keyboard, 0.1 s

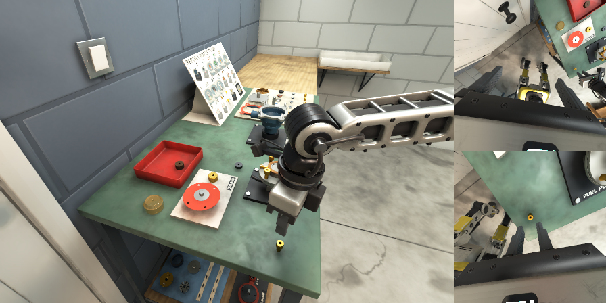R 114 358 256, 0 100 0, 58 0 82, 26. L -267 2 163, 0 100 0, 91 0 42, 110. Base. Head -25 36. Camera 460, 0 59 81, 100 0 0

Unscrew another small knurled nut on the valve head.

R> a1 r15 w5 e5
